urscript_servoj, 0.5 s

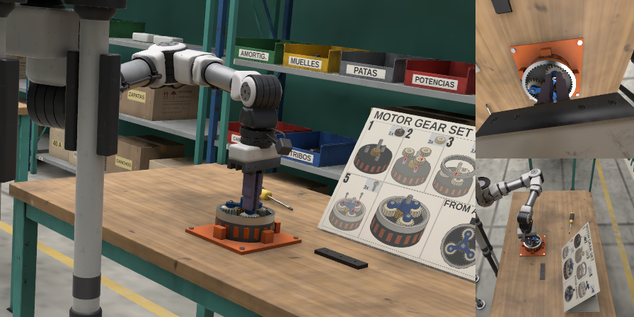R joints 0 100 87 127 81 87 -21, 406 -343 81, 2 1 -100, -96 29 -2, 8. Torso joints 636. Base. Camera -1023 -893 464, 91 37 -19, 39 -92 9
servoj([0.0079, 1.7454, 1.5161, 2.2212, 1.4099, 1.5240, -0.3624])
rq_move(237)
set_torso([0.636])
set_base([0.000, 0.000, 0.0000])

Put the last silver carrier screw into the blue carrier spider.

servoj([0.0139, 1.6717, 1.4792, 2.2129, 1.4349, 1.5988, 0.8124])
rq_move(254)
